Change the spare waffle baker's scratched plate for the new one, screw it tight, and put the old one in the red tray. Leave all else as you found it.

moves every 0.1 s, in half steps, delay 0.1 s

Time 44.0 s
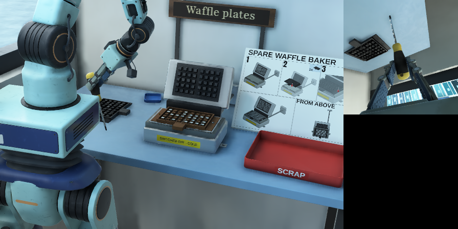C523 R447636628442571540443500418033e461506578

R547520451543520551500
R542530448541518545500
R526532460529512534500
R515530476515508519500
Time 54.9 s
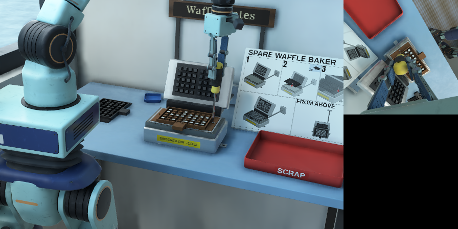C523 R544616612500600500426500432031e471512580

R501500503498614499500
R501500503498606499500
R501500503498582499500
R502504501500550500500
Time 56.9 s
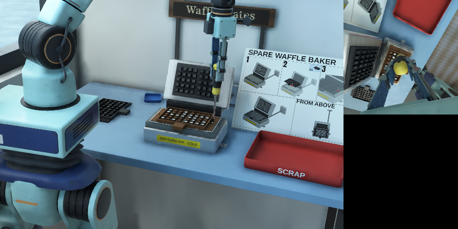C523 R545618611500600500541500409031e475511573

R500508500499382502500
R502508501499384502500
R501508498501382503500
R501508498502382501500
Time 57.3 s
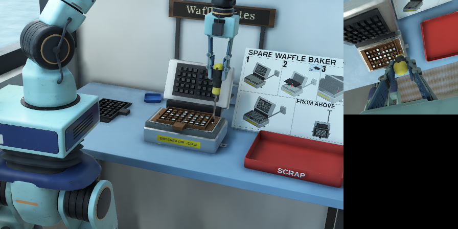C523 R546618612500600500597500474031e479511569

R500508500500382500500e524506472
R501508503499384502500
R502508501501382503500
R500508500502382501500
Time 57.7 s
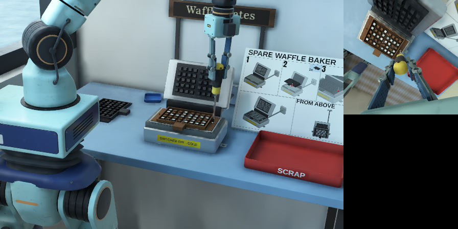C523 R546618612500600500581500558031e483512563

R497508501502382501500
R497508501500390500500
R498500499502432501500
R501492498502482501500
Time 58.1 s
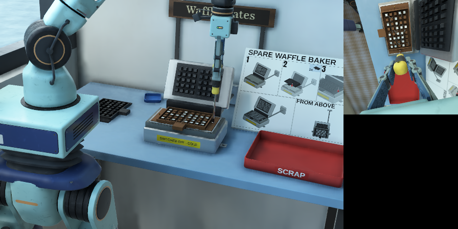C523 R545618613500600500514500599031e487513558

R501490498499542502500
R500492500497590501500
R500498500498608499500
R501498498498612499500
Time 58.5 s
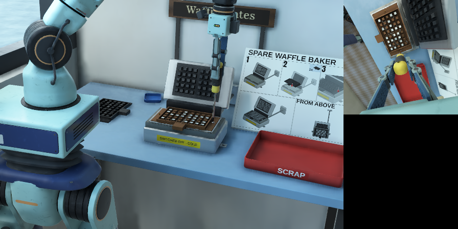C523 R546616612499600500553500585031e485512559

R502498496498610499500
R501500498498612499500
R499500497498612499500
R497500496498610499500
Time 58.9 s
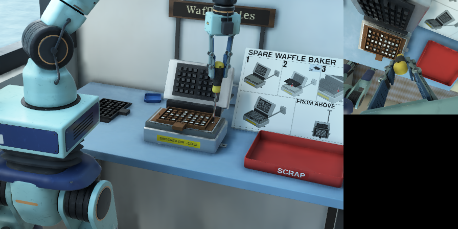C523 R546616612500600500599500516031e482511564

R496500498500612500500
R498500499500614500500
R498498499497612501500
R498498499497610501500
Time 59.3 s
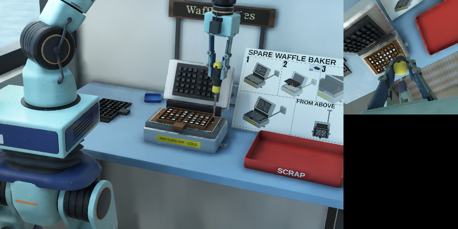C523 R545616611500600500577500436031e478510568

R497500501498612499500
R497500501498612499500
R497500501498612499500
R497500501498610499500
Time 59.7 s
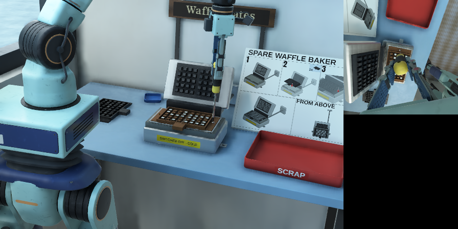C523 R545616611500600500503500400031e474511574

R497500501498612499500
R499500502498612499500
R501500503500614500500
R501500503500612500500
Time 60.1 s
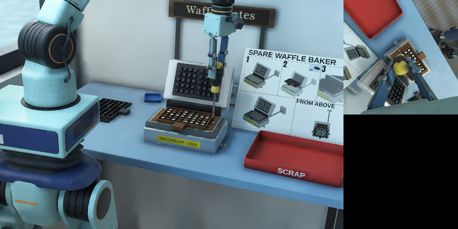C523 R544616612499600500426499433031e471512579

R501500503498612499500
R501500503498606499500
R501500503498580499500
R500504500498552499500
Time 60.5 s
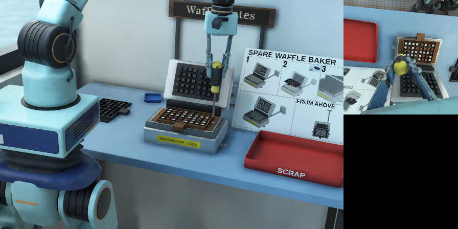C523 R545616612500600500400500507031e468514585

R500512500500524500500
R500514500500506500500
R498512499
hold
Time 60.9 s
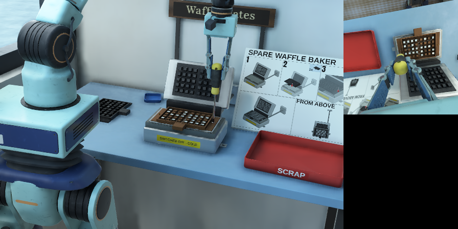C523 R545618612500600500403500523031e467515587

hold
R498508499499450502500
R498508499499402502500
R497508496501384503500
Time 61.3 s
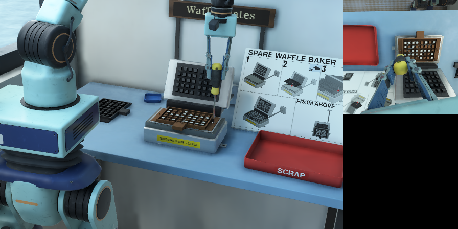C523 R544618613500600499400500498031e468515586

R498508495501384503500
R498508495501382503500
R500508496501384503500
R500508496501384503500
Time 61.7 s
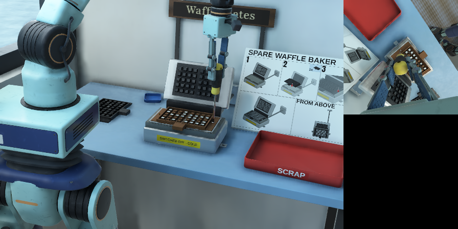C523 R544618612501600500437500422031e471512580

R500508496501380503500
R502508496501380503500
R502508496499380502500
R501508498499382502500
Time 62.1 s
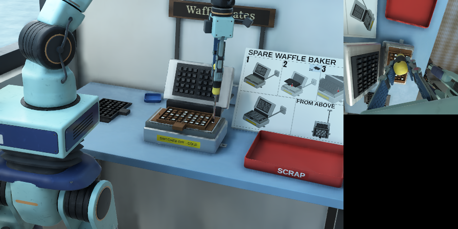C523 R545618611500600500521500402031e474511574

R501508498499382502500
R502508496501382503500
R502508496501382503500e525504470
R503508499499382502500e524504472
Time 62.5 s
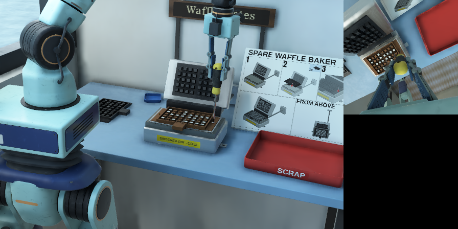C523 R546618611500600500589500454031e478511569

R502508501500382500500
R502508501500382500500
R502508501500382500500
R502508501499384502500
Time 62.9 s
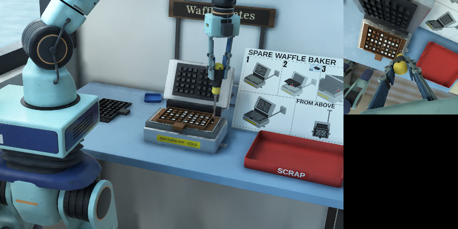C523 R546618612500600500592500539031e482511563

R500508500502382501500
R498508499502382501500
R497506501502390501500
R499500502500430500500
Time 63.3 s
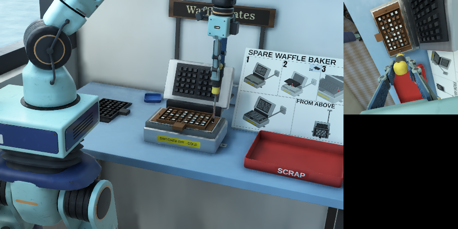C523 R546618612500600500530500596031e486513559

R500492500500482500500
R501490498500542500500
R501492498500588500500
R501496498498606499500
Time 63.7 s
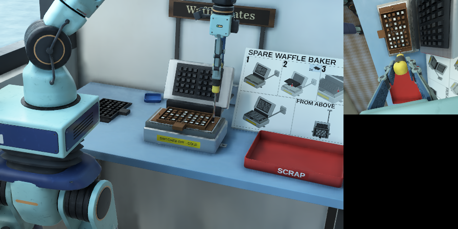C523 R546616612500600500534500594031e486512558

R502498496497610501500
R502500496497614501500
R499500497498612499500
R499500497498612499500
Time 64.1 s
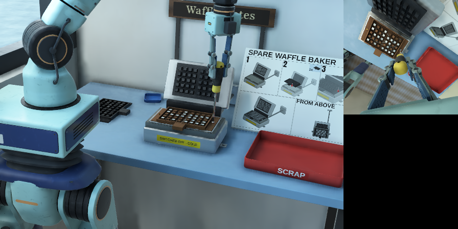C523 R546616612499600500593501537031e483511562

R497500496498612499500
R499500497498612499500
R498498499498612499500
R497498501498612499500
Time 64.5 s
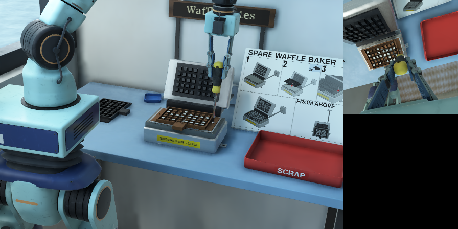C523 R546616611500600500589500455031e479510567

R496500500500612500500
R496500500500612500500
R498500499498614499500
R497500501497612501500
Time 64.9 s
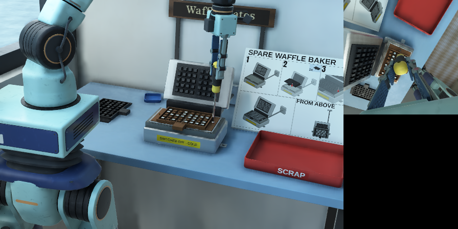C523 R545616611500600500524500403031e475510572

R498500504498612499500
R499500502498612499500
R499500502498612499500e490506518
R501500503498612499500
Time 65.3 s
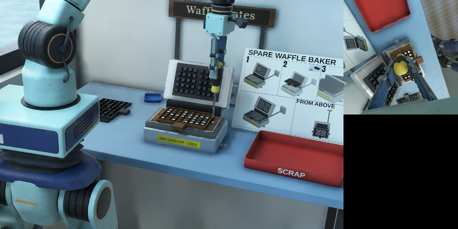C523 R544616612500600500442499418031e472511577

R501500503500612500500
R501500503500612500500
R501500503498606499500
R501502503498582499500
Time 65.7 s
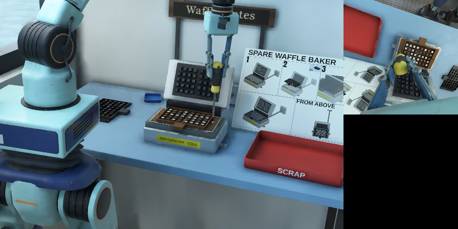C523 R545616612499600500401499490031e470513582

R502504501498548499500
R501510498500522500500
R500514500500508500500
hold
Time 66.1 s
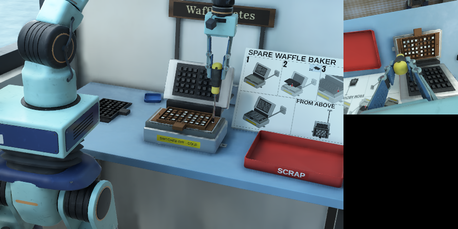C523 R545617612500600500403500523031e468515585

hold
R498508499
hold
R498508499500490500500
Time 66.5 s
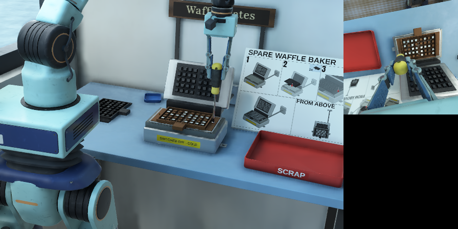C523 R545617612500600500403500523031e468515585

R498508499500450500500
R498508499499406502500
R499508497501388503500
R498508495501384503500
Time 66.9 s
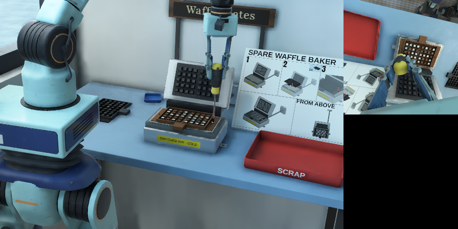C523 R544617612500600499403500477031e469514583

R498508495502380501500
R498508495501382503500
R500508496501382503500
R500508496499382502500
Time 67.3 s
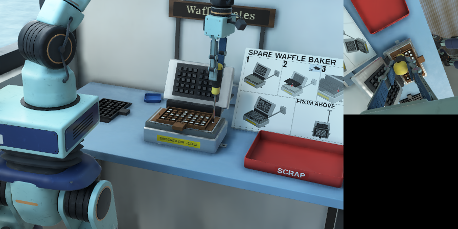C523 R545617612500600500457500410031e472512577

R500508496499384502500
R502508496499382502500
R502508496499382502500
R502508496499382502500
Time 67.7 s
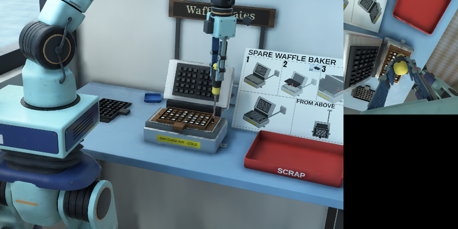C523 R545617611500600500541500409031e476511572

R502508496499380502500
R503508499499382502500
R503508499499384502500
R503508499500382500500
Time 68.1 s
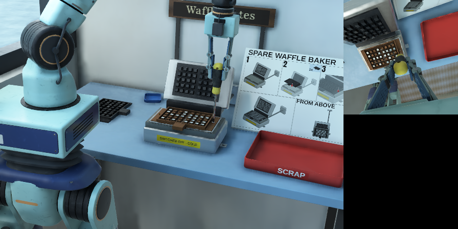C523 R546617612500600500597500474031e480511567

R501508498500380500500
R502508501500382500500
R502508501500382500500
R501508503500380500500
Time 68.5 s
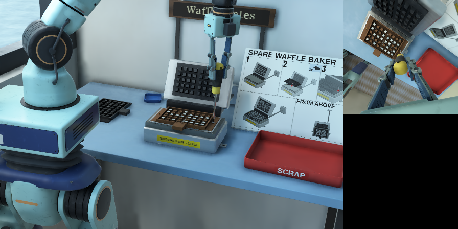C523 R546617612500600500581500558031e483512562

R499508502500380500500
R499506502502392501500
R500500500502432501500
R501492498500482500500
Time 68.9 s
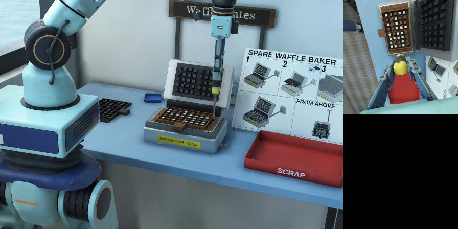C523 R546617612500600500514500599031e487513558

R501490498500542500500
R501492498498588499500
R501496498498606499500
R501498498498610499500
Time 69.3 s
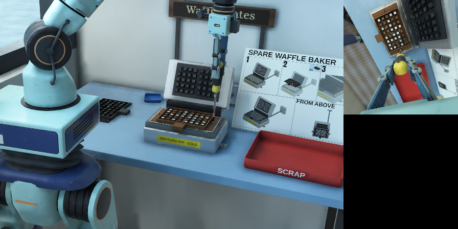C523 R546616612500600500552500585031e486512559

R500500496498612499500e490496515
R500500496497612501500
R497500496499610502500
R496500498498610499500
